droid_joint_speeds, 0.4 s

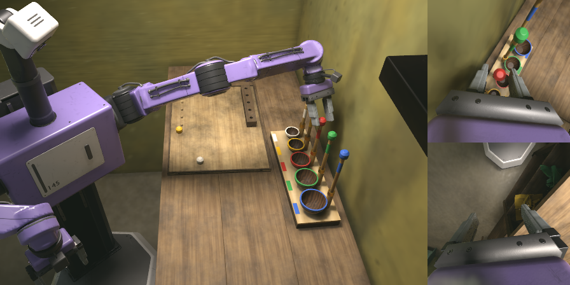R joints 158 40 38 133 -30 -76 81, 355 -161 182, 0 0 -100, 0 100 0, 94. L joints 123 30 -74 53 116 -106 117, 490 697 247, 55 -18 -82, -31 -95 0, 46. Torso joints 696. Base. Camera 930 -194 1058, -52 49 -70, 68 73 0

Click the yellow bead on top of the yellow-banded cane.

[0.00, 0.00, 0.00, 0.00, 0.00, 0.00, 0.00, 0.00, 0.08, 0.01, -0.02, -0.06, -0.05, -0.05, 0.09, 0.51, 0.000, 0.000, 0.000, 0.000]
